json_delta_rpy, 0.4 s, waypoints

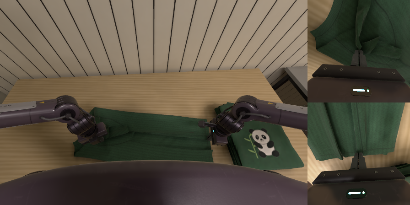R 316 -287 33, 1 0 -100, 99 -12 1, 2. L 307 263 42, 0 -1 -100, 44 -90 1, 2. Base. Head 0 58. Camera 123 0 686, 53 0 -85, 0 -100 0

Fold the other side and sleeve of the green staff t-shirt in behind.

{"right": {"position": {"x": 0.1, "y": 0.0, "z": 0.0}, "grip": 0.01}, "left": {"position": {"x": -6.6, "y": 7.9, "z": -4.0}, "rotation": {"roll": 0.0, "pitch": 0.1, "yaw": -1.4}, "grip": 0.03}, "head": {"pan": -0.1, "tilt": -0.1}}
